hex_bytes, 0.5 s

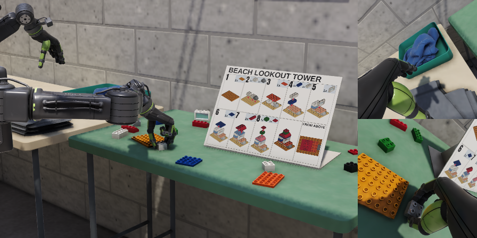R -65 542 1756, 0 100 1, 88 -1 48, 27, tips 15 26 124, 24 68 125, 6 68 125, -10 40 61, -21 39 55. L -501 315 2087, 0 100 0, -52 0 -85, 96, tips 15 12 123, 21 -106 124, 4 -106 125, -13 -107 122, -28 -104 102. Base. Camera 564, 0 25 97, 100 1 0

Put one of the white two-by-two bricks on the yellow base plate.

84B80A7688027FE7F2DFA8008008008008008008008008008018007E97F480E7DB800800800800800800000800800800800800800800800800800800800800800800800800800
